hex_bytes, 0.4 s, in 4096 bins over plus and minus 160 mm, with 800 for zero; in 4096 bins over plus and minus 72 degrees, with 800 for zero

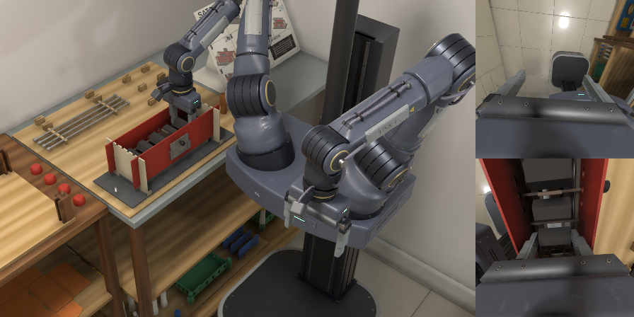R -143 1083 1437, 0 100 0, -77 0 64, 61. L 168 902 833, 0 100 0, -77 0 64, 110. Base. Camera 1178, 1 64 76, 100 -2 0

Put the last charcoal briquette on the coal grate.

80880B773800800800721800800800800800800000800800800
